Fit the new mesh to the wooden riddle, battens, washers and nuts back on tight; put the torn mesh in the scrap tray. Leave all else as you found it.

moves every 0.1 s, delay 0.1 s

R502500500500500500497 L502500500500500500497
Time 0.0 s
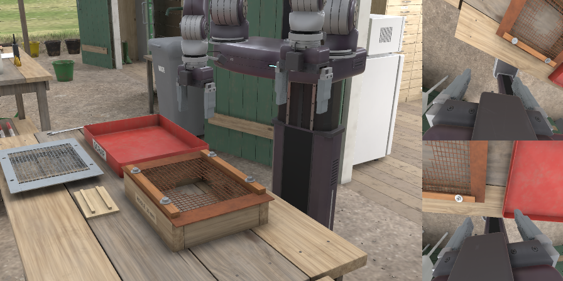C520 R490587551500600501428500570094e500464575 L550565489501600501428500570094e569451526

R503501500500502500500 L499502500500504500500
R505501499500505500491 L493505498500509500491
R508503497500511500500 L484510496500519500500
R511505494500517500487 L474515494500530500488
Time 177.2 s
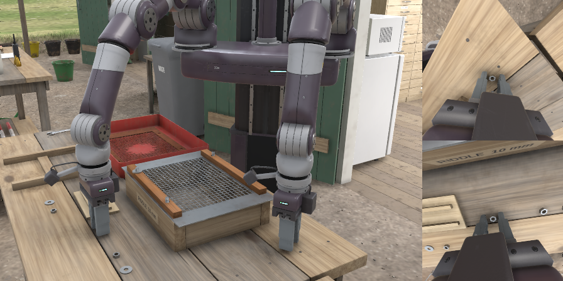C520 R439630467500600500552500414026e457518509 L541630453500600500452500412026e552508481

hold
R500500502
hold
R500500502500500500474 L500500501500500500474
hold
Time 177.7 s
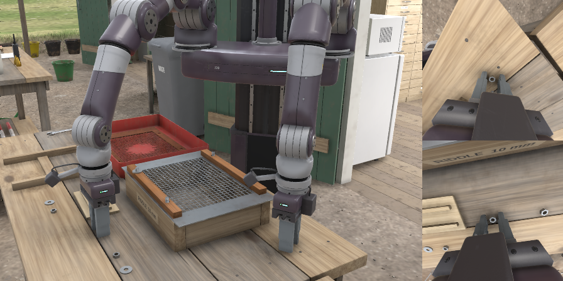C520 R439631467500600500552500414026e458519509 L541630453500600500452500412026e552509480

L498499498
hold
R499500501
hold
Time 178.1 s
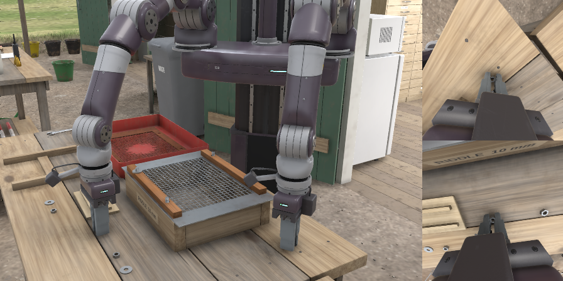C520 R440631467500600500552500414012e458519509 L541630452500600500452500412012e552509480

hold
hold
R500496501 L500493502500499500500
R500490501 L500485502500497500500
R499481502500499500500 L499472501500493500500
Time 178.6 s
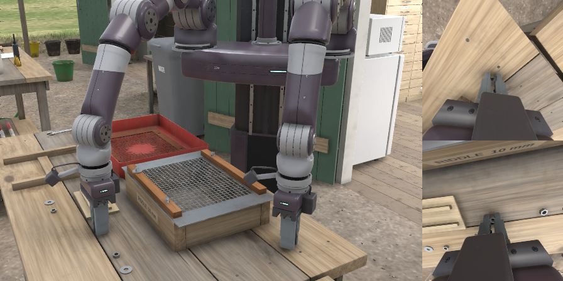C520 R440630467499600500552500414012e458519509 L541629453500600500453500412012e552508481

R500473502500498500500 L499461502500490500500
R501467504500497499500 L499451504500487500500
R503465507500496499500 L498449508501485500500
R506466516501495500500 L494456516501480500500
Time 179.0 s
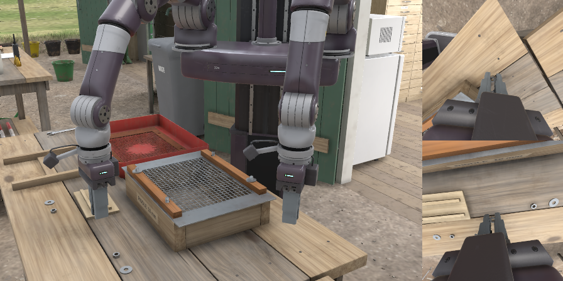C520 R440618467500600499555499416012e458509510 L541612453499600499467499406012e553495484

R512470526501493500500 L490468526501476500500
R518475536501490500500 L485481538501472500500
R522479545501489499500 L481491547501469500500
R524482550501488499500 L479497551501467500500
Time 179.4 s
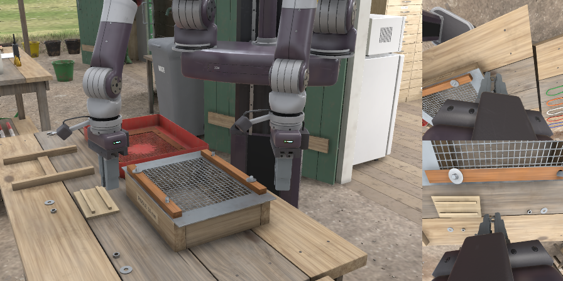C520 R446606479499600499564500423012e461493515 L537600465500600500503500400012e551480492

R524484550501488499500 L480499552501467500500
R522488544501489500500 L483499546501471500500
R518493536501491500500 L485499537500476501500
R512498524500494500500 L490500525500484501500
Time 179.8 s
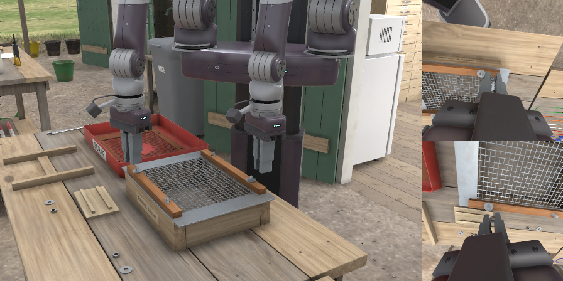C520 R455600498499600499576500435012e465479524 L529600485500600500546500411012e543476502

R506501514500497499500 L494500515501491500500
R502501507 L496500507501496500500
L498500503
R499500502500499500500
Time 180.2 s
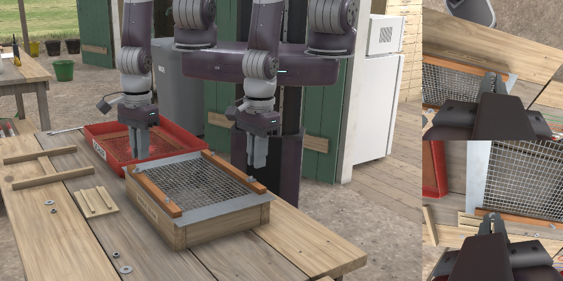C520 R458600502500600500578500438012e467477526 L527600490500600500556500417012e540475505

hold
hold
R498503499 L497503500
R496507497 L494507498
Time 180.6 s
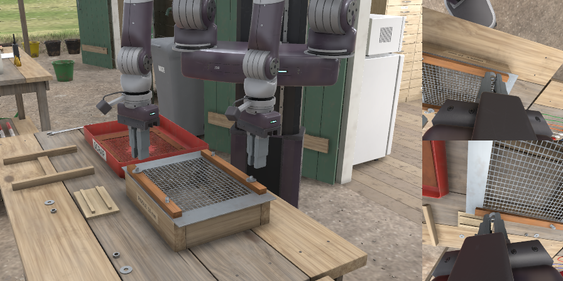C520 R458600503500600500579500438012e467477526 L527600490500600500556500417012e540475505

R495511495 L492511497
R495513496 L492513497
R496511498 L495511498
R498508500 L498508500
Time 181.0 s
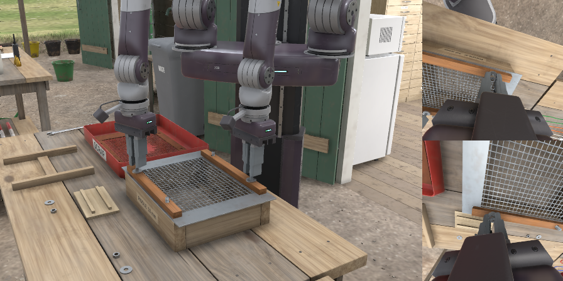C520 R456605500500600500579500438012e465481524 L524605488500600501556500417012e538480503

R500505501 L499505501
R500503502 L500503502
R500502502
R500502502500504500500 L499501502500504500500
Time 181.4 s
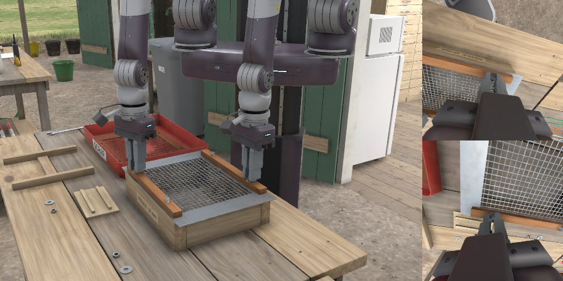C520 R456607500500600500579500438012e465483523 L524607488500600500556500417012e537482502

R500502502500525500500 L499501502499524500500
R500502502500547499500 L499501502499547499500
R500502502500558499500 L499501502500558499500
R500502502500562499500 L499501502500561499500
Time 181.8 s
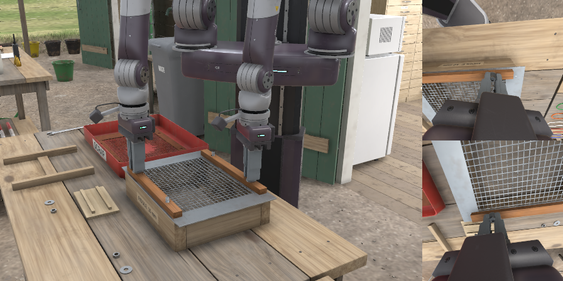C520 R456607500500600500545500411012e465483523 L524607488500600500516500401012e537482503

R500502502500562499500 L499501502500562499500
R500502502499562499500 L499501502499562499500
R500502502499561499500 L499501502500562500500
R500502502500561499500 L499501501500562499500
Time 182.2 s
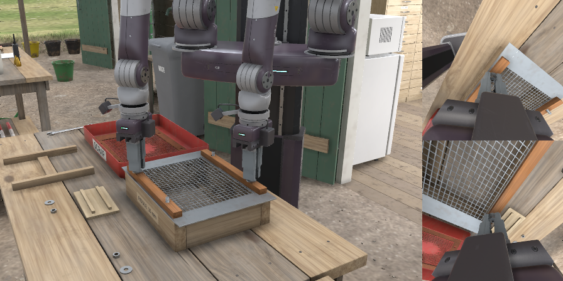C520 R456607500499600499449499414012e465483523 L524607488500600500426500433012e536482502

R500502502500562499500 L499501501499562499500
R500502503500562499500 L499501501499561499500
R500502503500562499500 L499501501500562499500
R500502503499562499500 L499501501500562499500
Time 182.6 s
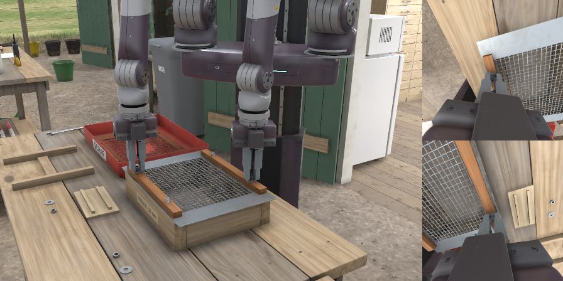C520 R456607500499600500403499474012e465483522 L524607488500600500400500504012e536482502

R500502503499562499500 L499501501499562499500
R500502503500562499500 L499501501499562499500
R500502503500561498500 L499501501499562499500
R501502503499562498500 L499501501500562499500
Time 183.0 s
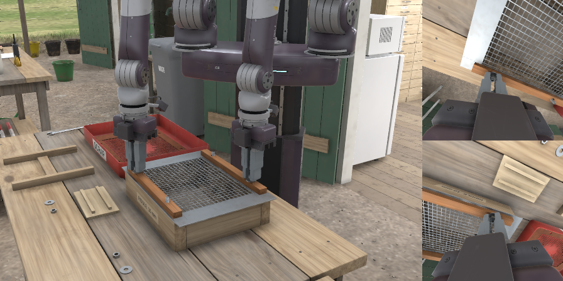C520 R456607500499600500419499558012e465483522 L524607488500600500440500580012e536482502

R501502503500562499500e500502497 L499501501499562499500e501503499
R501502503500561499500 L499501501499561500500
R501502502500562499500 L499501501499562500500
R501502502500562499500 L499501502499562499500
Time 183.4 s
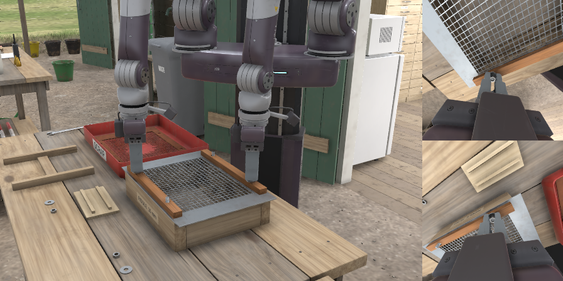C520 R456607500499600500494500600012e465483522 L524607488500600500523500597012e536482502

R501502502499563499500 L499501502499563499500
R501502502499561499500 L499501502500561500500
R501502502499562499500 L499501502500562500500
R501502502499562499500 L499501502499562499500
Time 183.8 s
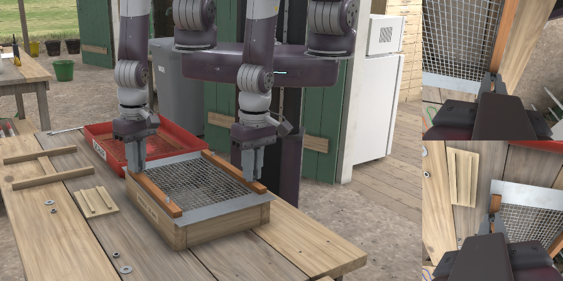C520 R456607500499600500573500568012e465483522 L524607488500600500590500543012e535482501

R501502502499562499500 L499501502499562499500
R500502502499558499500 L499501502500558500500
R500502502500537499500 L499501502500538500500
R500502502500514499500
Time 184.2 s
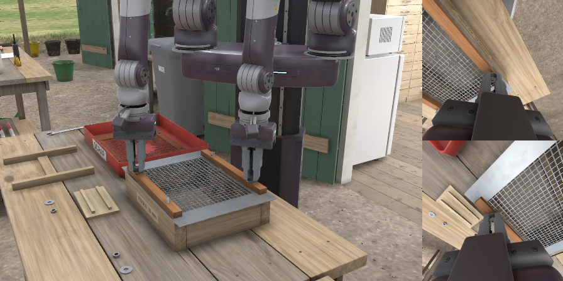C520 R456607500500600500600500491012e465483522 L524607488500600500593500462012e535482501

hold
hold
R499500501500500500500 L499499501
hold
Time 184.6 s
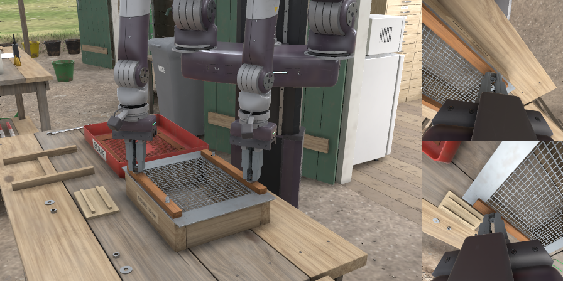C520 R456607500500600500599500486012e464483522 L524607488500600500590500457012e535482501

hold
hold
R499500501500500500510 L499500501500500500510
R499500501500500500509 L499500501500500500509
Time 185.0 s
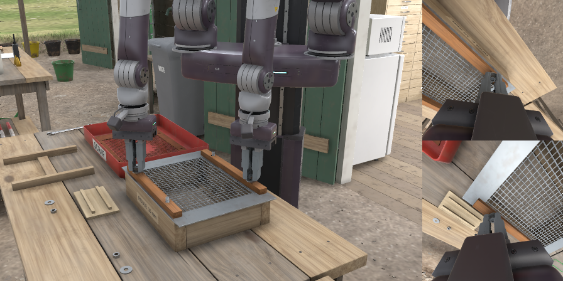C520 R456607500500600500599500486012e464483522 L524607488500600500590500457012e535482501

hold
hold
R500499502500499500500 L500499502500498500500
R500499502500481500500 L500499502500481500500
